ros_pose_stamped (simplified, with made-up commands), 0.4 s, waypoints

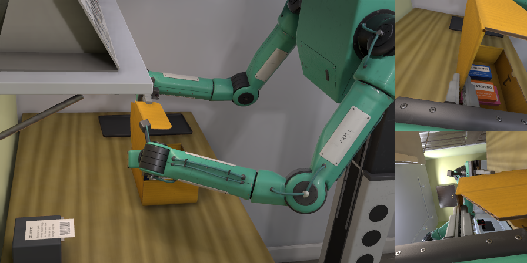R 581 -202 240, 2 100 2, 7 2 -100, 1. L 615 -23 141, 0 -88 -48, -100 0 -1, 7. Base. Camera 822 1290 862, -24 -87 -42, -97 22 9
right_pose: {position: {x: 0.5808, y: -0.2023, z: 0.2401}, orientation: {x: -0.701, y: -0.016, z: -0.031, w: 0.713}}
right_gripper: {position: 0.0015}
left_pose: {position: {x: 0.6145, y: -0.0229, z: 0.1408}, orientation: {x: 0.604, y: -0.611, z: 0.365, w: 0.359}}
left_gripper: {position: 0.0071}
base: {forward: 0.0000, left: 0.0000, turn_left: 0.000}

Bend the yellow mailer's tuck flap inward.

right_pose: {position: {x: 0.5828, y: -0.2028, z: 0.2301}, orientation: {x: -0.695, y: -0.101, z: -0.114, w: 0.703}}
right_gripper: {position: 0.0000}
left_pose: {position: {x: 0.6145, y: -0.0226, z: 0.1416}, orientation: {x: 0.606, y: -0.607, z: 0.366, w: 0.362}}
